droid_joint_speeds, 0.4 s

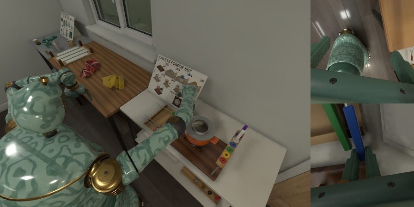R joints 105 30 -109 40 135 -103 -31, 655 -368 38, -10 -5 -99, 95 -32 -8, 12. L joints 109 70 -86 126 -122 119 -122, 418 297 138, -1 -1 -100, 65 -76 0, 110. Torso joints 218. Base. Camera 59 -458 824, 59 31 -75, 43 -90 -4

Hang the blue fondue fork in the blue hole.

[0.65, 0.59, -0.04, 1.13, -0.33, 0.05, 0.12, 1.00, -0.01, 0.00, 0.00, -0.01, 0.00, -0.01, 0.00, 0.00, 0.002, 0.000, 0.000, 0.000]
